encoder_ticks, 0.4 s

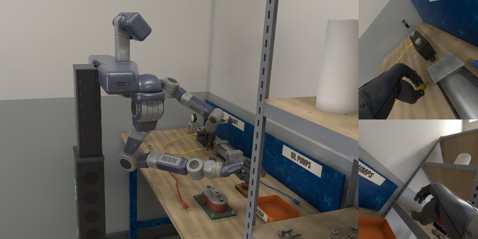R joints -96 28 138 111 107 -13 -125, 460 -400 177, 71 -50 -50, 41 -29 87, 26, tips 15 27 124, 24 68 125, 7 68 125, -10 40 66, -21 39 60. L joints 22 80 -111 64 65 -95 137, 547 249 54, -2 0 -100, 0 -100 0, 9, tips 14 -31 125, 23 -55 125, 6 -55 125, -10 -43 56, -22 -42 51. Torso joints 654. Base. Camera -249 -1438 745, 34 90 -28, 94 -34 3
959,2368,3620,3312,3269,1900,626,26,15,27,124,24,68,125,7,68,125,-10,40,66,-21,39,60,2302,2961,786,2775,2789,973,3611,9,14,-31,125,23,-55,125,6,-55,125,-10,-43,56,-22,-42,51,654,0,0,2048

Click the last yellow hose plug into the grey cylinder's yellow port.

964,2370,3619,3310,3272,1895,621,26,15,27,124,24,68,125,7,67,125,-10,40,66,-21,39,60,2274,2957,788,2715,2795,978,3590,0,20,-82,94,18,-30,111,4,-28,106,-11,-42,56,-21,-42,51,655,0,0,2048
